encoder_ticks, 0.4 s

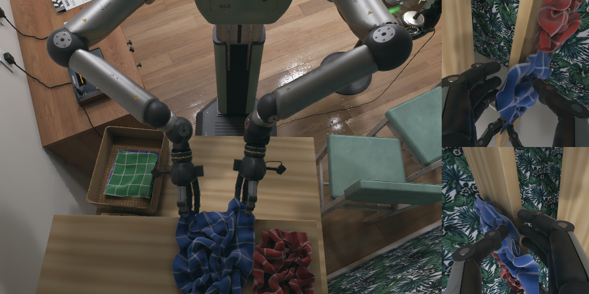R joints 88 45 -107 107 -23 -50 -53, 716 -161 1129, 86 9 -49, -50 10 -86, 12, tips 0 -18 144, 23 12 147, 0 12 147, -23 15 146. L joints 103 16 -121 100 -40 -50 -14, 702 9 1138, 86 -13 -50, 51 10 85, 44, tips 0 34 145, 23 -29 147, 0 -28 146, -23 -29 147. Torso joints 882. Base. Camera 874 -39 2008, -38 -3 -93, -1 100 -3
3052,2560,834,3266,1787,1475,1445,12,0,-18,144,23,12,147,0,12,147,-23,15,146,3219,2229,675,3191,1588,1481,1892,44,0,34,145,23,-29,147,0,-28,146,-23,-29,147,882,0,0,2048

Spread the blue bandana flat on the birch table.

3051,2560,832,3267,1791,1474,1443,0,0,-12,145,23,4,147,0,4,147,-23,9,147,3214,2228,673,3194,1590,1473,1893,30,0,27,145,23,-21,147,0,-20,146,-23,-21,147,882,0,0,2048
